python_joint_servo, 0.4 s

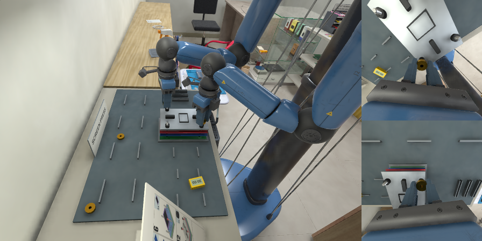R joints -21 10 98 0 -107 -170, 464 -69 120, 0 0 -100, 19 -98 0, 26. L joints -37 -7 116 0 -109 169, 324 32 116, 0 0 -100, -74 -67 0, 26. Torso joints 790. Base. Camera 470 554 593, -9 -73 -68, -100 6 6
right.servo_j([-0.364, 0.166, 1.713, 0.001, -1.875, -2.966])
right.gripper.move(0.026)
left.servo_j([-0.645, -0.117, 2.022, 0.001, -1.911, 2.955])
left.gripper.move(0.026)
torso.move(0.790)
base.move(0.000, 0.000, 0.000)

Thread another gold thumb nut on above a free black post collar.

right.servo_j([-0.366, 0.155, 1.717, -0.001, -1.872, -2.965])
right.gripper.move(0.016)
left.servo_j([-0.644, -0.115, 2.022, 0.001, -1.912, 2.955])
left.gripper.move(0.017)
